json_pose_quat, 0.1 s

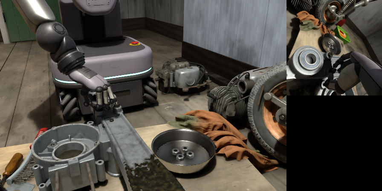R 537 -100 195, 0 0 -100, 69 72 0, 9, tips 14 24 90, 15 55 92, 5 36 62, -9 34 55. Camera 1096 -178 465, -87 30 -39, 34 94 -4
{"arm": {"position": [0.537, -0.100, 0.195], "rotation": [0.001, 0.374, 0.927, 0.001], "gripper": 0.009, "thumb": [0.014, 0.024, 0.090], "index": [0.015, 0.055, 0.092], "middle": [0.005, 0.036, 0.062], "ring": [-0.009, 0.034, 0.055]}}

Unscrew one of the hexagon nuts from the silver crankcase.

{"arm": {"position": [0.536, -0.099, 0.215], "middle": [0.006, 0.036, 0.063]}}
